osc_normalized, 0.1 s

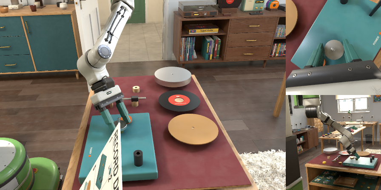R 659 -267 82, 39 -45 -80, -76 -65 0, 51. Base. Camera 717 -918 562, 3 87 -50, 100 -5 -3

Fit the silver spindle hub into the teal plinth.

[0.000, 0.000, 0.000, 0.000, 0.000, 0.000, 0.13, 0.000, 0.000, 0.000]
